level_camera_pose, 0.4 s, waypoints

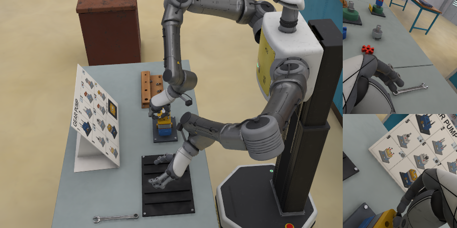R -88 1162 1294, -6 98 21, -97 -1 -22, 0, tips 18 39 122, 19 64 124, 7 47 80, -11 44 71. L -97 1122 950, -78 59 23, 13 -21 97, 68, tips 12 -9 134, 26 -93 135, 7 -93 135, -11 -44 71. Base. Camera 1279, -2 66 75, 100 3 0
R478791573494598521403499478000t500500500i500500500m500500500r500500500 L476780487422559523513479597068t500500500i500500500m500500500r500500500 B500500500

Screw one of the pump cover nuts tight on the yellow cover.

R478791573500598521400498509000t500505498i500495497r500500499 L476780487422559523513480597068m500499500r500500499
